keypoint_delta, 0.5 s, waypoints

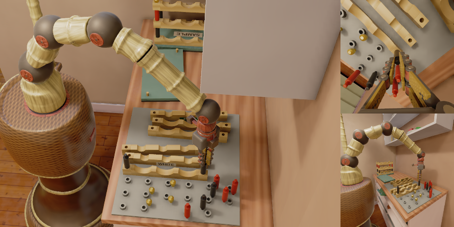R 118 1351 939, 1 100 0, 74 -1 67, 11. Base. Camera 1484, 0 76 65, 100 1 0

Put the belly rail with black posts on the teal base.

R500498501477500477523500519 B500500500
